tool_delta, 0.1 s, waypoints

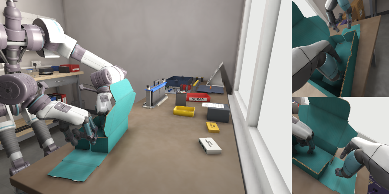R -217 290 508, 11 97 23, 99 -10 -6, 25, tips 21 27 153, 22 91 155, 9 54 93. L -192 341 694, 0 100 -1, -40 1 91, 22, tips 21 -28 153, 22 -88 155, 8 -54 93. Base. Camera 364, 0 26 97, 100 0 0

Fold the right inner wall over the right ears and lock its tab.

R467507482492490470494t501507499i501491499m500500500 L500501515498500500508t501504501i499493501m500500500 B500500500
